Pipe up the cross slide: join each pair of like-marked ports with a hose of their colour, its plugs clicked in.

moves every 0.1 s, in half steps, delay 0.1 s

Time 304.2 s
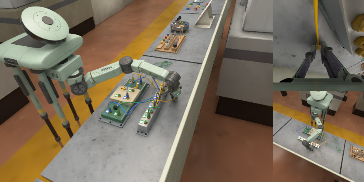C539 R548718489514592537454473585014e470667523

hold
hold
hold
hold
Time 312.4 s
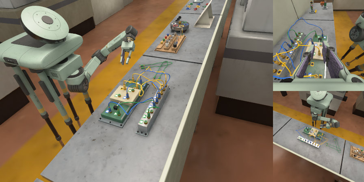C539 R466660524478549415404505527024e406681587

B500513500
B500522500
B500529500
B500534500
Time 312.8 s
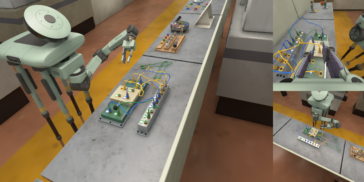C539 R470660531479549415404505527024e410681595

B500537500
B500536501
B500532501
B500526500
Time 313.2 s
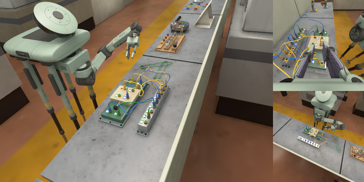C539 R476660544479549415404505527024e415681606

B500518500
B500508500
hold
hold
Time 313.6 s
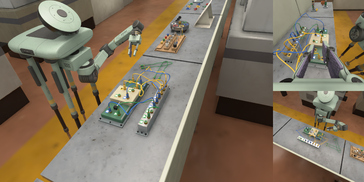C539 R478660550479549415404505527024e418681613

hold
hold
hold
hold
R511504508513500496500
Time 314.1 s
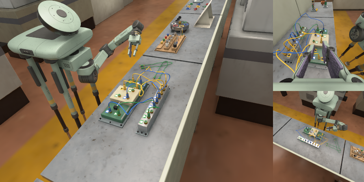C539 R478660550479549415404505527024e418681613

R526510520529498492500
R541520535534498491500e516440490
R556528547535498489500e506426488
R569536558532496490500e507416483
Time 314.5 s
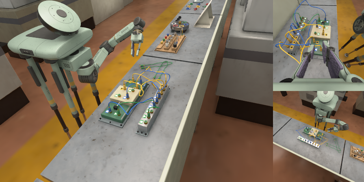C539 R487664556483568428404505527024e421669611

R575540564531496492496e512416477
R578542567527498491500e531442475
R578542567524498492500e546474477
R580544567522498493500e553492476
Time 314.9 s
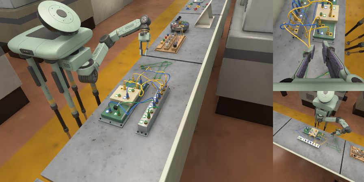C539 R503672570488581442404505527024e427658606

R580544567522496493500e556496475
R577544565520498492500e557498473
R577544565520498492500
R579548566522498493500
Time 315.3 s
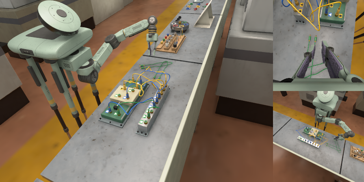C539 R517680583492588452404506527020e436657602

R579548564522496491500
R578548563522496491500
R578550563525498491500
R578556563530498491500
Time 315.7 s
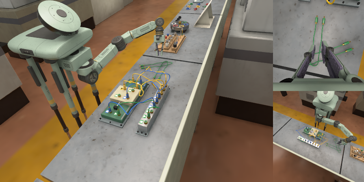C539 R533689596497594466404507526020e451658592

R572560556533496488500
R557562546536496487500
R545560535536496487500
R529556522525498491500
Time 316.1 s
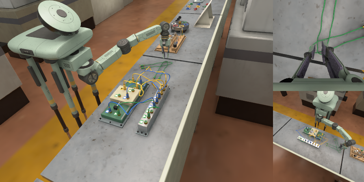C539 R548703608506599492404508525020e460662585

R515548510512500495500
R504530505505500498500
hold
R501500498
